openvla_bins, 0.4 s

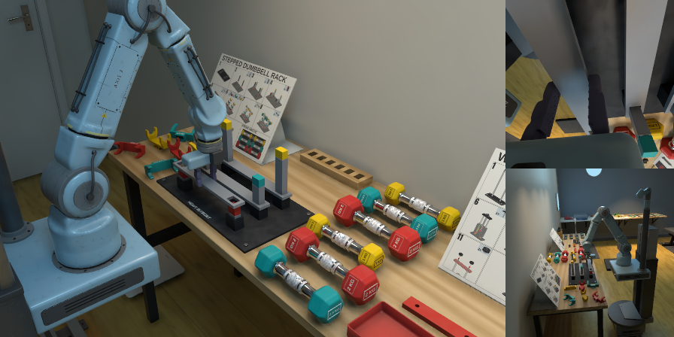R -114 24 1336, 2 88 47, 80 -30 53, 35. Base. Camera 745, -2 -88 -47

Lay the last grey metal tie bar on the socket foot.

129 131 129 128 128 128 0 128 128 128
